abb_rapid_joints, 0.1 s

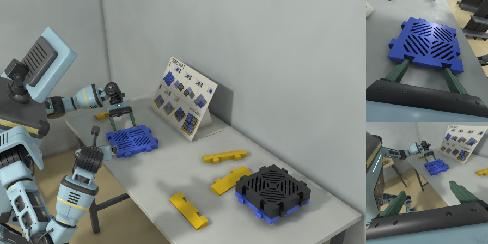R joints 47 59 27 126 -54 89 -29, 364 -293 1089, 21 87 -45, 98 -21 6, 110. L joints 67 42 -22 81 -80 88 -71, 559 271 827, 5 -81 -59, -100 -6 -1, 89. Torso joints 353. Base. Camera 243 -1636 1978, 27 82 -51, 95 -33 -3
T_ROB_R: MoveAbsJ [47.4,58.8,27.3,125.9,-53.8,88.9,-29.1], vmax, fine, tool0;
T_ROB_R: g_MoveTo 110.0;
T_ROB_L: MoveAbsJ [66.8,42.2,-21.7,80.7,-80.0,87.7,-71.2], vmax, fine, tool0;
T_ROB_L: g_MoveTo 88.9;
Set_torso [352.8];
Set_base [0.0,0.0,0.0];

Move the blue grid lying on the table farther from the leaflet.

T_ROB_L: MoveAbsJ [66.4,41.3,-22.4,81.0,-80.8,86.6,-71.0], vmax, fine, tool0;
